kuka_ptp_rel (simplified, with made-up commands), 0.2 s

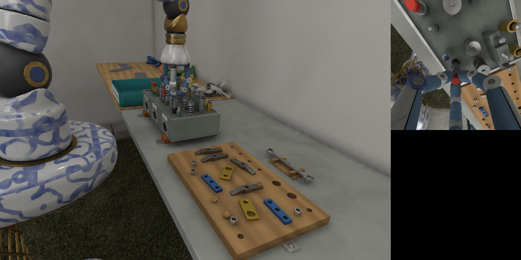R joints -41 17 -25 113 9 52 71, 438 133 143, 0 0 -100, 51 -86 0, 9, tips 0 -13 146, 11 6 146, -11 6 146. Torso joints 513. Base. Camera 163 -577 354, 41 82 -41, 90 -43 4

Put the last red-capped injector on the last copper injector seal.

PTP_REL {A1 -1.57, A2 0.86, A3 -1.90, A4 0.37, A5 1.23, A6 -0.80, A7 -1.05}
GRIP(0.0)
